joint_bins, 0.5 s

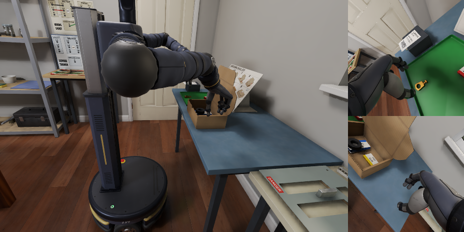R joints 83 86 -88 138 64 -56 40, 411 -271 914, 0 0 -100, 94 34 0, 46, tips 15 16 124, 23 78 125, 7 78 125, -10 40 66, -21 39 60. L joints 103 59 -122 115 67 -100 147, 452 382 857, 0 0 -100, 0 -100 0, 60, tips 15 -9 124, 24 -84 125, 6 -85 125, -10 -41 66, -21 -39 60. Torso joints 633. Base. Camera 148 -846 1182, 14 89 -44, 99 -13 6

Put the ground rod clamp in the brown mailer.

128 128 128 128 128 128 128 123 128 128 128 128 128 128 128 128 128 128 128 128 128 128 128 110 127 122 131 108 143 131 133 128 124 128 128 133 128 128 133 128 128 128 128 128 128 128 128 128 128 128
